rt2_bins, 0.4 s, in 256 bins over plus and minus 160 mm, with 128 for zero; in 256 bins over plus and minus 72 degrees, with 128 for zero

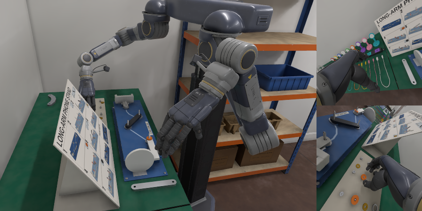R 391 -259 54, -1 1 -100, 26 97 1, 32, tips 15 23 124, 24 71 125, 7 71 125, -10 40 66, -22 39 60. L 337 397 279, 0 0 -100, -100 0 0, 96, tips 15 12 123, 21 -106 124, 4 -106 125, -13 -107 122, -28 -104 102. Base. Camera 627 754 613, -46 -75 -47, -87 49 6

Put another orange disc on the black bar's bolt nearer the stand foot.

0 129 128 110 128 127 128 167 128 128 128 128 128 128 128 128 128 128 128 128 128 128 128 128 128 128 128 128 128 0 128 128 128 128 128 128 128 128 128 128 128 128 128 128 128 128 128 128
